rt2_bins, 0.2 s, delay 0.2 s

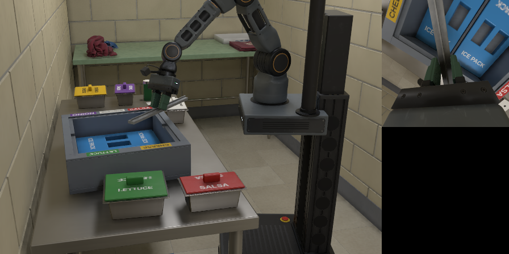R 486 296 192, 22 39 -89, 88 -48 0, 24. Base. Camera 319 1732 639, 4 -94 -34, -100 -4 -1

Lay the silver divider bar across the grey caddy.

0 149 135 128 128 127 99 254 128 128 128
